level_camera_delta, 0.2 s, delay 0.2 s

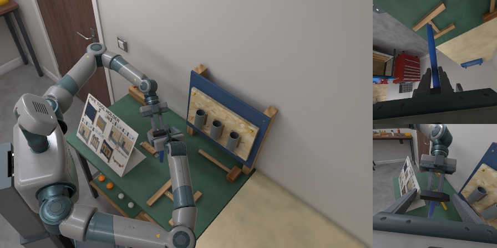R -48 1182 902, -27 57 77, 95 0 33, 110. L -51 1237 911, 28 57 -77, 94 0 34, 22. Base. Camera 2423, 4 78 63, 100 -6 0

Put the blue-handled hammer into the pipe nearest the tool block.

R500500500500500500466 L500499500500500500478
